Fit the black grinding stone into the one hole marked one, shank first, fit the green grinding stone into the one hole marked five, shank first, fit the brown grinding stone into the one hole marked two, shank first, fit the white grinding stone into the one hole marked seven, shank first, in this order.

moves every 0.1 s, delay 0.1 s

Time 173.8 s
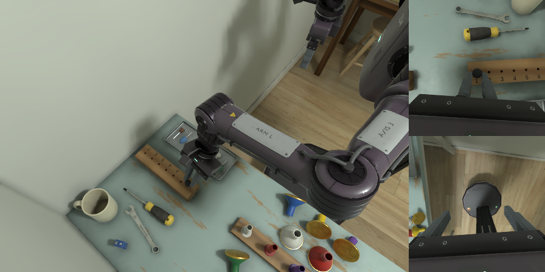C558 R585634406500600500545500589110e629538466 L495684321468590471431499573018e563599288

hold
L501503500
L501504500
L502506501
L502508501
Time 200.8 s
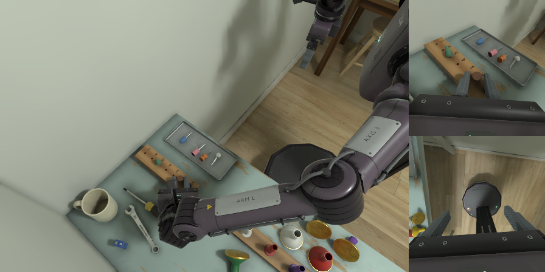C558 R585634406500600500545500589110e629538466 L487689326496557582600500506028e563608289

L502496500
L501495500
L501493499499500501500
L503490498498500501500
L506488497496501502500
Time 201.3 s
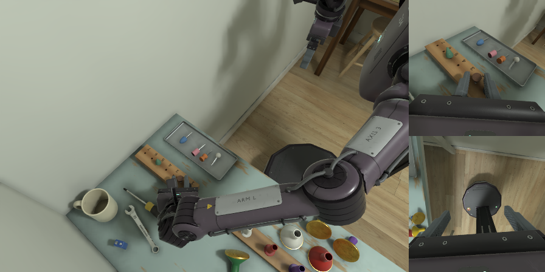C558 R585634406500600500545500589110e629538466 L487687325495558582600500506028e564607288

L510489502491502505500
L515493508486504507500
L520498514481506508500
L523502519478508509500
L524504522476509510500
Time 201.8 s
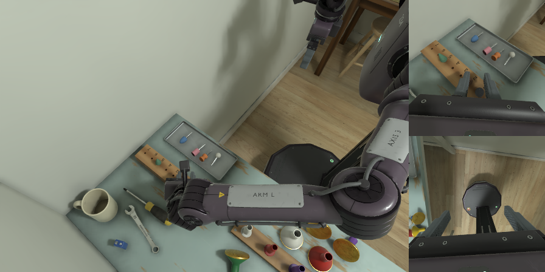C558 R585634406500600500545500589110e629538466 L493683328493573568599511499028e571600281

L523505522475509509500
L523505522475510508500
L523504522475511507500
L523504522475511505500
L523505521475511504500e472492526
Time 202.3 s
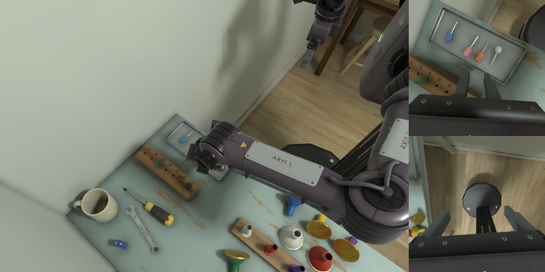C558 R585634406500600500545500589110e629538466 L506686340489595529594520472028e572598280

L523505521475511504500e466488535
L522504521476510503500e463491543
L519505517479509501500e467494545
L515506514484507500500e474495541
L510505508490504500500e483495531
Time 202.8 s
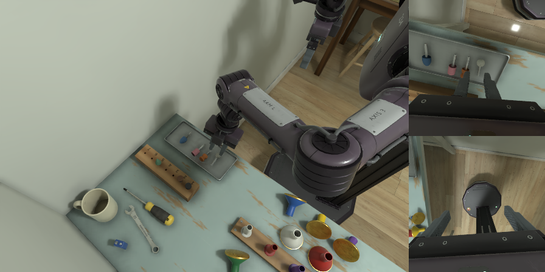C558 R585634406500600500545500589110e629538465 L517690352485598487585506447028e555593299

L506504503494502500500e490495521
L503501501e496497509
hold
hold
hold
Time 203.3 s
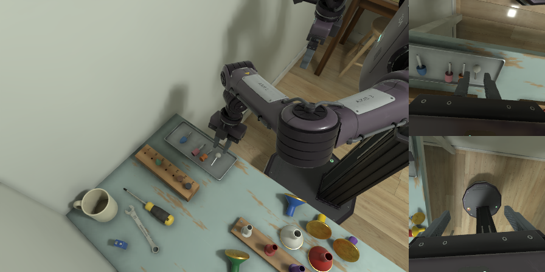C558 R585633406500600500545500589110e629538465 L520691354484596477582500443028e550591308

L501503500500501500500
L500508499
L499512497500501500500
L498515496500501500500
L498515496500501500500
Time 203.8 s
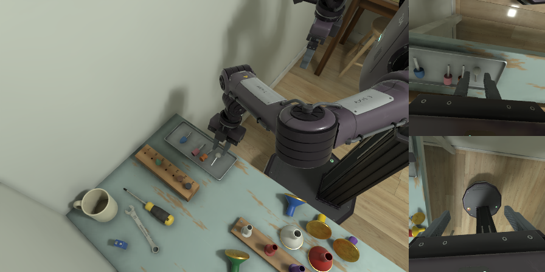C558 R585634406500600500545500589110e629538465 L519695353484596477582500442028e550593308

L499512497
L500509498
L500505500
hold
hold
